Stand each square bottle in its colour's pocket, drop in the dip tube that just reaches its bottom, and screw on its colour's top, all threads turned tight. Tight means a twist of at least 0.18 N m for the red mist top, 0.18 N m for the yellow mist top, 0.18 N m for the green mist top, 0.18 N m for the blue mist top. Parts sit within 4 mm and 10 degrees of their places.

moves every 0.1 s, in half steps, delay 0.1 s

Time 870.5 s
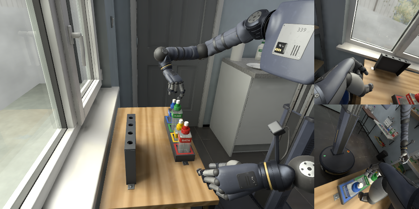C526 R527593470500600500568500427052t515513624i524580625m506580625r490541565l479539560e570547531 L538595343464557574590500544016t515475624i515431625m506457574r490460566l478461560e645534295

R500538500t501508500i500497500m500497500r500500499l500500499
R501552498t500502500i500499500m500499500r500500501l501500500
R500554500t500499500e503512492
R500548500l500500501e502508494
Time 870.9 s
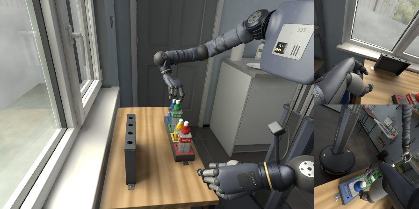C526 R527602469500600500568500427046t515518624i524578625m506578625r490540566l479539559e571550530 L538596343464557574590500544016t515475624i515431625m506457574r490460566l478461560e645534295

R500536500
R502520501
hold
R500500500
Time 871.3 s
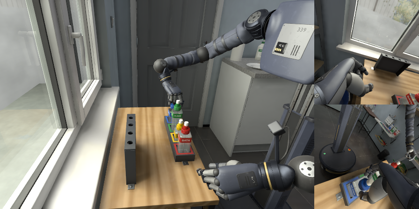C526 R527608470500600500568500427048t515516624i524579625m506579625r490541566l479539560e571551529 L538595343464557574590500544016t515475624i515431625m506457574r490460566l478461560e645534295

hold
Rt500504500i500496500m500496500
Rt500505500i500495500
Rt500505500i500495500m500495500
Rt500505500i500495500m500496500
Rt500504500i500495500m500496500
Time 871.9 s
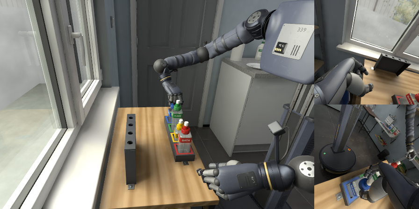C526 R527608470500600500568500427038t515520625i524573625m506574625r490541566l479539560e571551529 L538596343464557574590500544016t515475624i515431625m506457574r490460566l478461560e645534295

Rt500504500i500495500m500496500
Rt500505500i500495500m500496500
Rt500502500i500495500m500496500
Ri500499500m501500500
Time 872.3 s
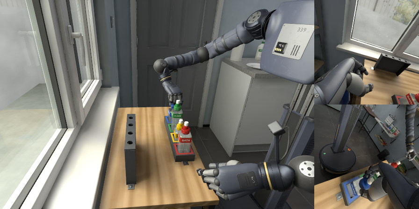C526 R527608470500600500568500427030t515524625i524568626m506569625r490541566l479539560e571551529 L538596343464557574590500544016t515475624i515431625m506457574r490460566l478461560e645534295

Rt501509498i499497499m500498499r500500499l500500499
Rt501518495i499494498m500494498r500500497l501500497
Rt502522494i499490497m499491497
R500500500500508500500t502520494i499489497r500500497l501500497
